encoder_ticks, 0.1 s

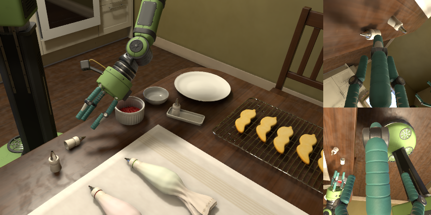R joints 109 11 -87 79 -73 100 -111, 476 2 295, 0 0 -100, 0 -100 0, 102. L joints 42 102 -85 116 165 -24 43, 371 335 68, 51 -60 -62, 86 32 40, 40. Torso joints 661. Camera 975 458 551, -80 10 -59, 8 100 6
3285,2175,1060,2943,1216,3186,790,102,2531,3204,1086,3368,3927,1780,2540,40,661

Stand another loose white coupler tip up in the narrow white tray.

3285,2175,1060,2941,1216,3186,789,102,2533,3144,1068,3344,3921,1816,2534,40,661
